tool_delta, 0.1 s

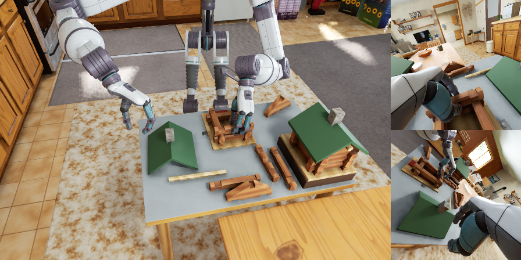R -207 650 693, -2 94 -34, 97 -6 -23, 45, tips 22 25 153, 30 90 155, 6 91 155. L 158 741 785, -26 95 -15, -24 9 97, 18, tips 21 -40 152, 29 -77 154, 5 -78 153. Base. Camera 823, 0 69 72, 100 0 0

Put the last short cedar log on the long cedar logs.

R500500500500500500501t500500500i500501500m500500500 L498501506500500500485t504467487i500522492m501510496
